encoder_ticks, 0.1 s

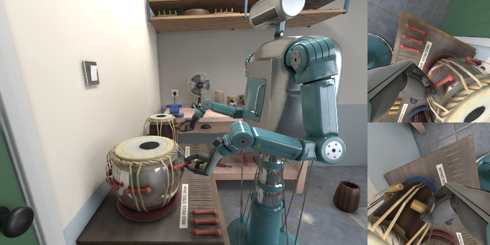R joints -2 6 5 111 24 -66 150, 485 -237 185, 90 40 -16, -12 -12 -99, 9, tips 15 31 124, 15 66 125, 6 45 63. L joints -9 12 9 119 34 -67 149, 447 261 204, 89 -44 -13, 9 -10 99, 1, tips 16 -36 124, 16 -59 126, 6 -45 63. Torso joints 426. Base. Camera 449 854 526, 1 -96 -27, -100 -1 -3
2026,2116,2102,3314,2323,1294,3758,9,15,31,124,15,66,125,6,45,63,1942,2187,2146,3402,2436,1291,3747,1,16,-36,124,16,-59,126,6,-45,63,426,0,0,2048

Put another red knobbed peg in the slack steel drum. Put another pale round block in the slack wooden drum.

2028,2115,2102,3314,2311,1301,3759,0,16,45,120,17,52,121,6,45,63,1944,2179,2140,3400,2417,1302,3746,0,17,-43,122,17,-52,124,6,-45,64,426,0,0,2048
